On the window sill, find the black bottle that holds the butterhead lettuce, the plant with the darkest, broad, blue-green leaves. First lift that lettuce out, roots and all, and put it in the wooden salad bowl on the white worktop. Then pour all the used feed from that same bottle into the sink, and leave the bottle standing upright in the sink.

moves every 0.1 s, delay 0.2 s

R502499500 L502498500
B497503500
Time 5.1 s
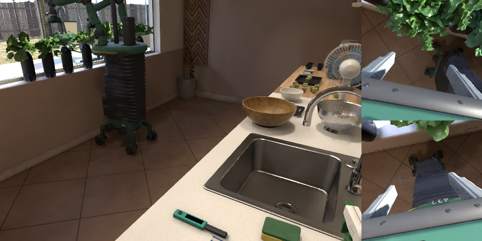C523 R269586999500600500549500587110e341492999 L205570923500600500549500587110e282494934

B489509498
R502498499 B480518496
B471526495
B463532494
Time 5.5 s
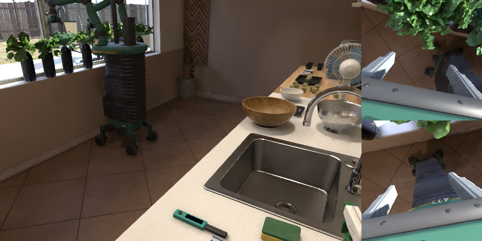C523 R271586999500600499549500587110e342492999 L206570922500600499549500587110e283494931

B458536493
L500500495 B455539493
B455539493
B458536493
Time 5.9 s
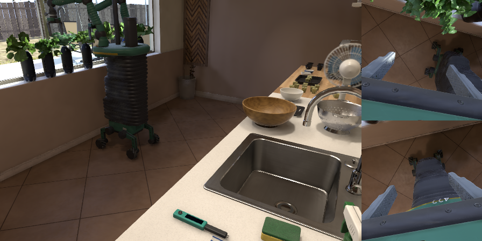C523 R279586978500600500551500586110e350492997 L213570901500600500551500586110e289494913

B463531494
B470525496
B480517497
B490509498
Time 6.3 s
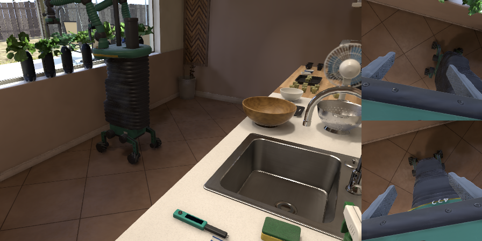C523 R287586955500600501553499585110e359492974 L219571880500600501553499585110e296494891

B496505499
B497508498
B495516496
B493525495
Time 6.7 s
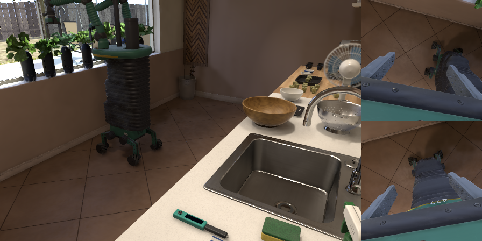C523 R289586952500600500553500585110e362492966 L221570877500600500553500585110e299494884

B490533493
B487540491
B485545490
B483550488
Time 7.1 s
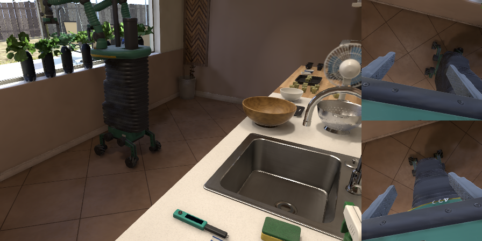C523 R287586942500600499555501584110e359492956 L217570868500600499555501584110e295494874

B481555487
B480559486
B480562486
B479564486
